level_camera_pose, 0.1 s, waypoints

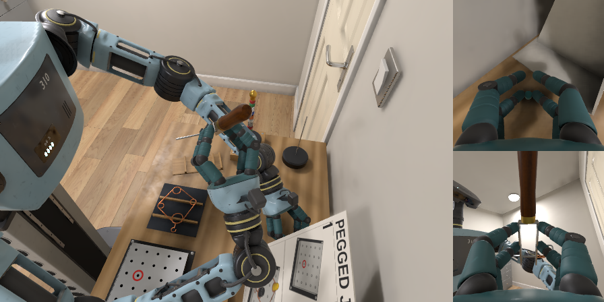R -10 337 333, -26 -61 75, 91 10 40, 24, tips 18 -20 130, 19 20 130, -19 20 130, -19 -20 130. L 172 670 289, 41 59 -70, -87 0 -50, 10, tips 18 14 131, 19 -12 130, -19 -14 130, -19 14 130. Base. Camera 699, 0 76 65, 100 -1 0
R497584333474439575591510540024t500500500i500500500m500500500r500500500 L543668322541559430413500450010t500500500i500500500m500500500r500500500 B500500500

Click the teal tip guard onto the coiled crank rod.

R497584333474439575591510540010t500526488i501459475m501459475r501542472 L542662323541559430413500450009i500500501m500501500r500499500
